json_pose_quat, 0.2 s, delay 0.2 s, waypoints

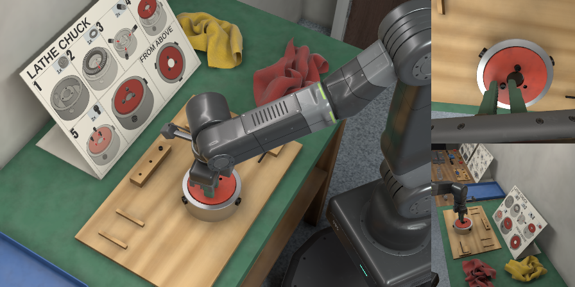R 463 -145 84, 0 0 -100, -68 -74 0, 16. Camera 715 489 1147, -23 -55 -80, -92 39 -1
{"arm": {"position": [0.463, -0.145, 0.084], "rotation": [0.000, -0.932, 0.363, 0.001], "gripper": 0.016}}

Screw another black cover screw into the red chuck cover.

{"arm": {"position": [0.464, -0.146, 0.084], "rotation": [0.000, -0.976, 0.217, 0.002], "gripper": 0.000}}
